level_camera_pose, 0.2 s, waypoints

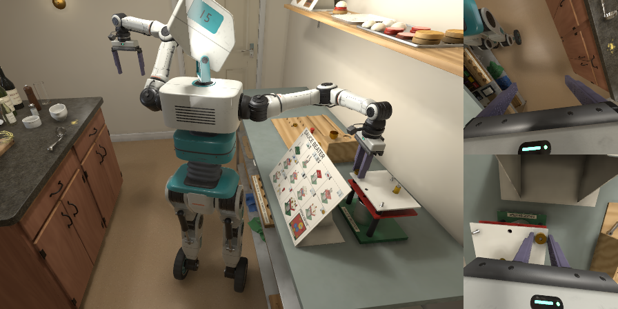R 494 647 828, 0 100 1, -4 -1 100, 37. L -556 452 1474, 0 100 0, -98 0 21, 128. Base. Camera 835, 0 56 83, 100 1 0
R623662457500600501496499600037 L361613619500600500402500521128 B500500500

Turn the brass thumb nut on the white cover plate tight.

R623662457500600500422500563037
